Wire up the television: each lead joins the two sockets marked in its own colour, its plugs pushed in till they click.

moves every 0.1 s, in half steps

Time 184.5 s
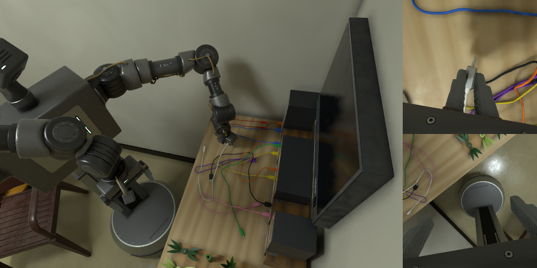C553 R432654313500600500433500425110e368559304 L506755418514598515573500431013e486645451

L552502501500542500500
L552500501500542500500
L554500501500544498500
L554500501500542498500
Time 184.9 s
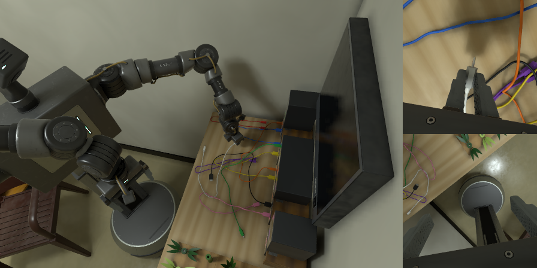C553 R432654313500600500433500425110e368559304 L517756418517598510550500414013e486644451

L554502501500542500500
L552502501500542500500
L550506502500542500500
L546514501500538498500
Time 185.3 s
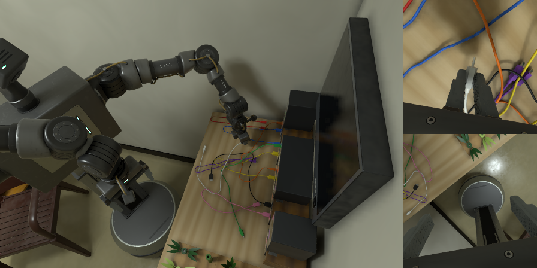C553 R433654314500600500433500425110e368559304 L526756419519598506528500404013e487645450

L529530501500524498500
L513542501
L500548500500502500500
L500542500
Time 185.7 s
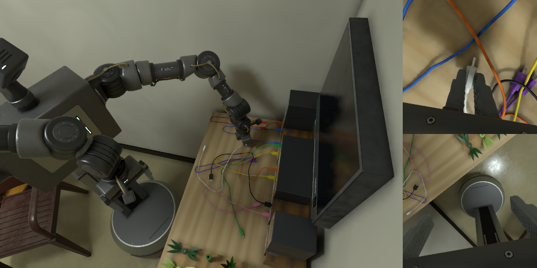C553 R433654314500600500433500425110e368559304 L531764419520598503514500401013e487649446

L500528500
hold
hold
hold
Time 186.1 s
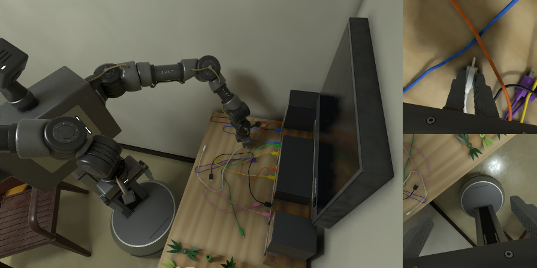C553 R432654314500600500433500425110e368559304 L531767419520598502513500401013e487652444

hold
L498500500500500500510
hold
hold
hold
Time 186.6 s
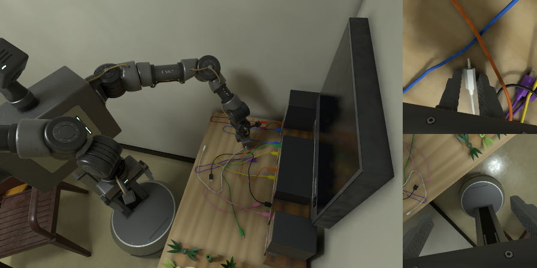C553 R433654314500600500433500425110e368559304 L531767419520598502513500401023e487652445

hold
hold
L500498498502498493500
L500496498504494484500
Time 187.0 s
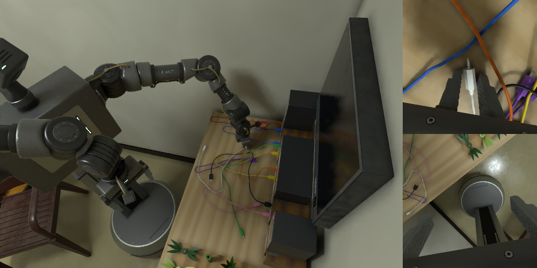C553 R433654314500600500433500425110e368559304 L531767419521598503514500401023e487652445

L497494497507490478500
L495494497508488473500
L495494497508488473500
L495494497508486473500
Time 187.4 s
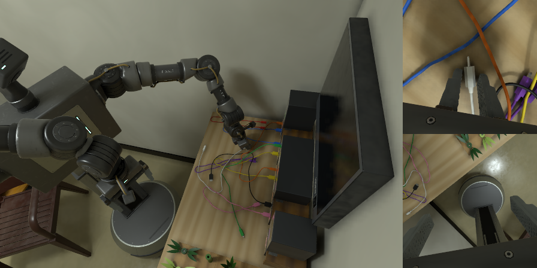C553 R432654314500600500433500425110e368559304 L530766418535593509520502402023e487652446

L497494497508486473500
L495494497507488471500
L495492497509488471500
L495492497509486471500
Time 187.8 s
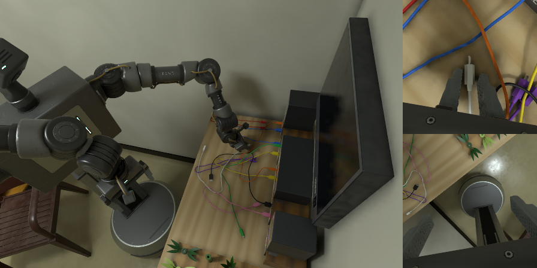C553 R433654314500600500433500425110e368559304 L530765418552583518530502405023e487655443

L493494498510486473500
L494494500510488473500
L495492497508488473500
L498496499508488473500
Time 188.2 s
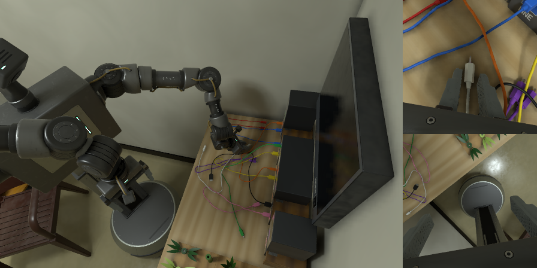C553 R433654313500600500433500425110e368559304 L529764417564571528539501408023e487660437

L510508506506492482500
L521518509503496489500
L519514510
hold
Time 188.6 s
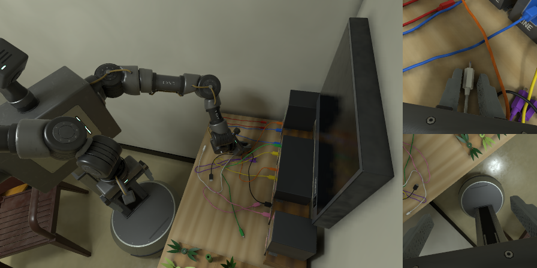C553 R433654313500600500433500425110e368559304 L531766419569564532542500409023e486665432

L500500500
hold
hold
hold
L500500500500500500477
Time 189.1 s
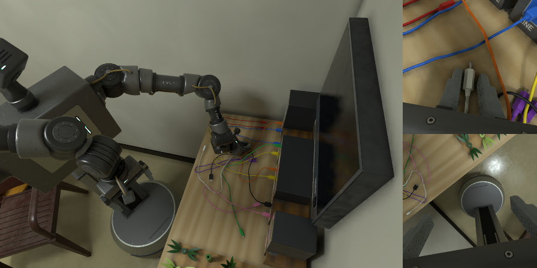C553 R432654313500600500433500425110e368559304 L531766419569564532542500409023e486665432

hold
hold
hold
hold
hold
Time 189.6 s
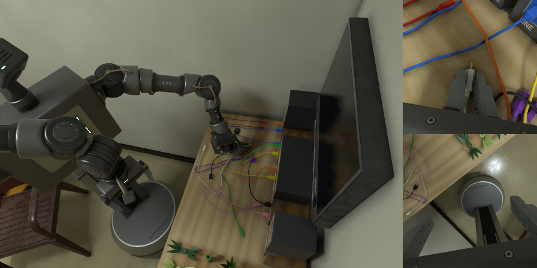C553 R432654313500600500433500425110e368559304 L531766419569564532542500409013e486665432

L500472500
L500442500
L501410496e512448530
L501394487500504500500e509444529
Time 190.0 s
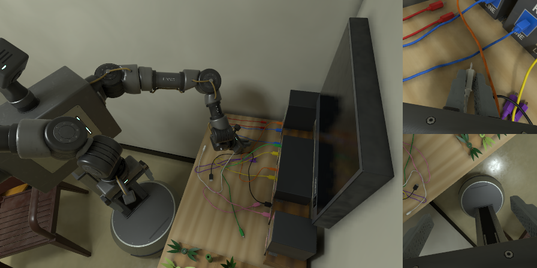C553 R433654314500600500433500425110e368559304 L531757419569565532542499409013e487660437

L501388473500510500500e510440524
L501394456502516500500
L503420429502526500500
L502452402502534500500
